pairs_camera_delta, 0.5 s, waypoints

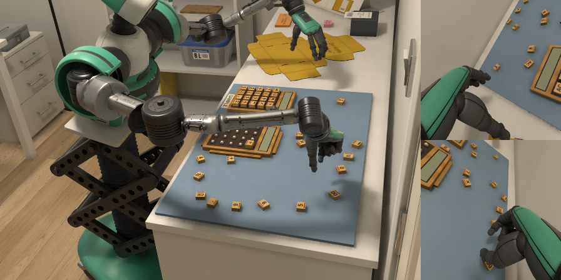R 275 57 1251, 7 85 52, 53 -48 70, 16, tips 15 25 124, 15 69 126, 6 43 74, -10 40 66, -22 39 59. L 328 -305 1698, 7 83 55, -60 -40 69, 96, tips 15 12 123, 21 -106 124, 4 -106 125, -12 -107 122, -28 -104 102. Base. Camera 844, -9 -83 -55

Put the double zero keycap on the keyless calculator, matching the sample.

R: position x=+40 y=+55 z=-18 rotation rx=+3.7 ry=+25.7 rz=+14.4 grip=-1 thumb thumb_x=+0 thumb_y=+1 thumb_z=+0 index index_x=+0 index_y=+0 index_z=+0 middle middle_x=+0 middle_y=+0 middle_z=+0 ring ring_x=+0 ring_y=+0 ring_z=-1 little little_x=+0 little_y=+0 little_z=+0 | L: position x=+0 y=+0 z=+0
